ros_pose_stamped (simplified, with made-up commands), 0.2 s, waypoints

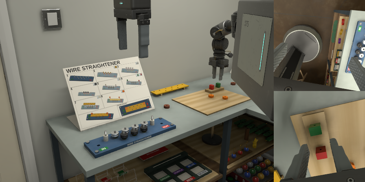R 26 -815 93, 0 0 -100, -63 78 0, 38. L 457 107 443, 0 -1 -100, 50 -87 1, 110. Base. Camera 396 734 554, 8 -94 -33, -100 -7 -3
right_pose: {position: {x: 0.0263, y: -0.8145, z: 0.0930}, orientation: {x: -0.332, y: 0.943, z: 0.001, w: 0.001}}
right_gripper: {position: 0.0377}
left_pose: {position: {x: 0.4567, y: 0.1066, z: 0.4429}, orientation: {x: 0.966, y: 0.257, z: 0.000, w: 0.003}}
left_gripper: {position: 0.1100}
base: {forward: 0.0000, left: 0.0000, turn_left: 0.000}

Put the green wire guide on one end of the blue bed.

right_pose: {position: {x: 0.0155, y: -0.8293, z: 0.0907}, orientation: {x: -0.329, y: 0.944, z: -0.001, w: -0.001}}
left_pose: {position: {x: 0.4568, y: 0.1068, z: 0.4426}, orientation: {x: 0.966, y: 0.257, z: 0.000, w: 0.002}}
